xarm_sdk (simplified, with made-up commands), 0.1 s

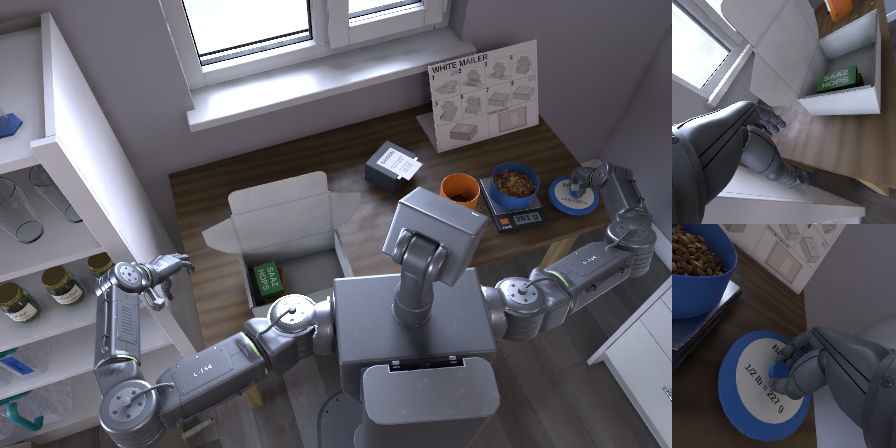R 559 -586 39, 0 0 -100, 100 -8 0, 21, tips 13 22 104, 19 55 105, 4 56 105, -10 49 102, -23 51 91. L 288 494 166, 7 -5 -100, -84 53 -9, 70, tips 13 2 105, 18 -80 106, 3 -81 105, -11 -81 102, -23 -81 90. Base. Camera -345 132 1261, 57 -1 -82, -7 -100 -3
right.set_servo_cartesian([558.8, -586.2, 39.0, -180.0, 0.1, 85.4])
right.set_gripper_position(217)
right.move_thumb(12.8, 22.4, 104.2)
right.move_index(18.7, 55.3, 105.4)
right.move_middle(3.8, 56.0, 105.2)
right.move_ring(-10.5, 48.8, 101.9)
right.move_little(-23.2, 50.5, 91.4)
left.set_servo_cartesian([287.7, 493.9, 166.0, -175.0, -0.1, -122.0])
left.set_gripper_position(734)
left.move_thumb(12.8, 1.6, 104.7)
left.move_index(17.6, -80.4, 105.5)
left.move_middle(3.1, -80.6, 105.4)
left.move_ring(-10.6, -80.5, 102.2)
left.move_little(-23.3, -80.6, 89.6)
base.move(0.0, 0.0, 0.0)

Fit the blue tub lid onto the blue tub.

right.set_servo_cartesian([558.3, -586.8, 85.2, -180.0, 0.1, 85.4])
right.set_gripper_position(63)
right.move_thumb(14.7, 43.2, 97.2)
right.move_index(17.5, 42.6, 101.5)
right.move_middle(4.1, 47.9, 102.4)
right.move_ring(-10.5, 48.7, 102.0)
left.set_servo_cartesian([287.6, 494.1, 165.9, -175.0, -0.1, -122.0])
left.set_gripper_position(736)
left.move_thumb(12.6, 1.6, 104.7)
left.move_index(17.6, -80.2, 105.5)
left.move_middle(3.1, -80.5, 105.4)
left.move_ring(-10.5, -80.2, 102.3)
left.move_little(-22.9, -80.4, 89.5)
base.move(0.1, 0.0, 0.0)
